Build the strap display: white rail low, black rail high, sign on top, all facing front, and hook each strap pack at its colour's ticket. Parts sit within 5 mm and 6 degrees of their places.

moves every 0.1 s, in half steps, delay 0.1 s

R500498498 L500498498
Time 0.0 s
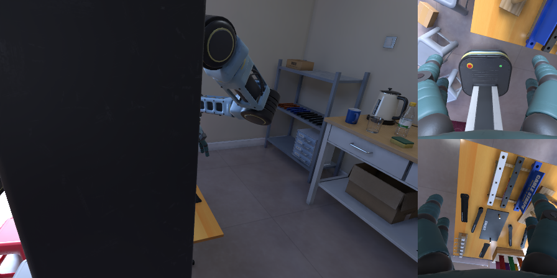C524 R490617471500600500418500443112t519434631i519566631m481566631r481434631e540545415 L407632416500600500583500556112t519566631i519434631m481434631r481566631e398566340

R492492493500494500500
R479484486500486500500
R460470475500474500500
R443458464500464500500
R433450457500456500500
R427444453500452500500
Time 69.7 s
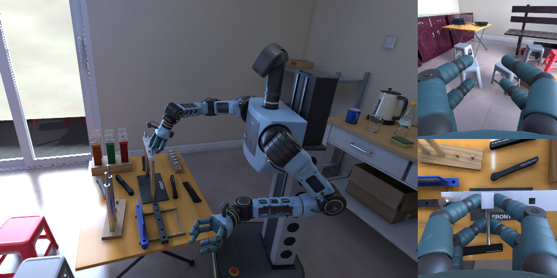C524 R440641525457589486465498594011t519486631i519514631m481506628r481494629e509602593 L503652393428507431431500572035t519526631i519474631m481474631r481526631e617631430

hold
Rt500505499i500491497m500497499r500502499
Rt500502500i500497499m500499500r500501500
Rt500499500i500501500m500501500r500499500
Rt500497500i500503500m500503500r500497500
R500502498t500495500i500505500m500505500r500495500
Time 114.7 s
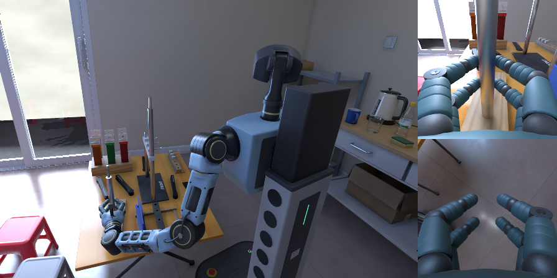C524 R571650597463590523553500585024t519480631i519520631m481520631r481480631e652591539 L407679465464500593593500536015t519515629i519484630m481484630r481516630e495647398

L502420504502502500500e509486461
L502412524502506500500
L504408550502512500500
L506408581504518500500
L508410603504522502500
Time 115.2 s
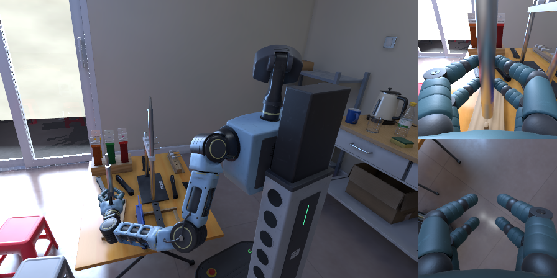C524 R571649597463590523553500585024t519480631i519520631m481520631r481480631e652591539 L407665469467500594594500533015t519515629i519484630m481484630r481516630e494645392

L510412615504526502500
L511414621504526502500
L511414623502526500500
L511412623502526500500e417480534
L511410621502524500500e415474538
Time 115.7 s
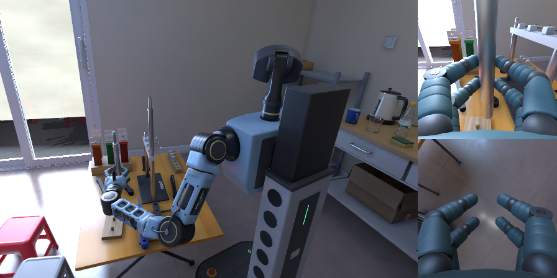C524 R571650597463590523553500585024t519480631i519520631m481520631r481480631e652591539 L409650489481498598598500519015t519515629i519484630m481484630r481516630e484644396

L511406619502522502500
L511404617500522502500
L512402615500520502500
L514402615498520502500
L520404614498520500500
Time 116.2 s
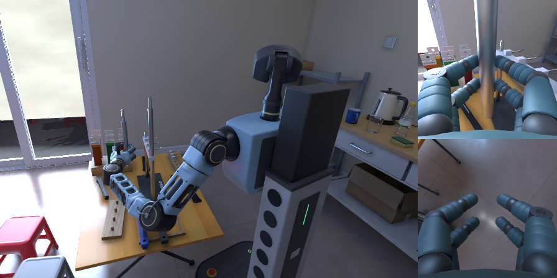C524 R571650597464590523553500585024t519480631i519520631m481520631r481480631e652591538 L411633513496497600600501504015t519515629i519484630m481484630r481516630e468638404

L530406613498518502500
L542410611498518502500
L556414608498516502500
L567420603498514500500
L568430589498512500500
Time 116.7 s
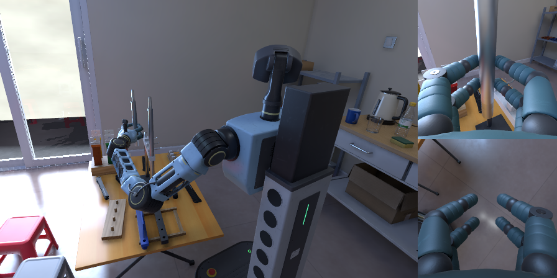C524 R571650597464590523553500585024t519480631i519520631m481520631r481480631e652591538 L419614537509498600600501491015t519515629i519484630m481484630r481516630e456630421

L561444573498510500500
L543462547
hold
hold
hold
